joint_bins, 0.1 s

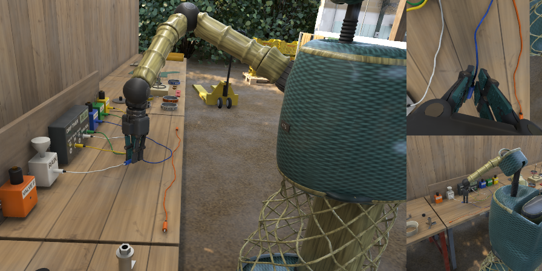R joints 118 32 49 110 -74 -57 17, 698 -102 96, 3 4 -100, -75 67 1, 12. Torso joints 599. Base. Camera 705 879 575, -23 -90 -37, -97 21 9

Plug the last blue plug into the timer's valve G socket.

129 129 124 123 131 129 141 0 128 128 128 128
